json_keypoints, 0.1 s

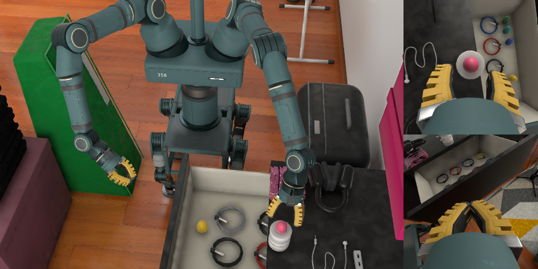R 625 -157 262, 36 77 -52, 88 -47 -8, 0. L 745 364 311, 46 -13 -88, -29 -96 0, 58. Camera 1527 245 1571, -65 -11 -75, -13 99 -3
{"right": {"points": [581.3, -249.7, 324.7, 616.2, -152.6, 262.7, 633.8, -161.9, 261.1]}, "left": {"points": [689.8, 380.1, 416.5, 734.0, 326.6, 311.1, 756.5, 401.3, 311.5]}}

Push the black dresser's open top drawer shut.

{"right": {"points": [585.7, -208.7, 291.1, 621.4, -118.7, 219.5, 638.8, -128.5, 218.6]}, "left": {"points": [666.7, 382.8, 451.8, 710.9, 329.8, 346.4, 733.1, 403.3, 346.7]}}
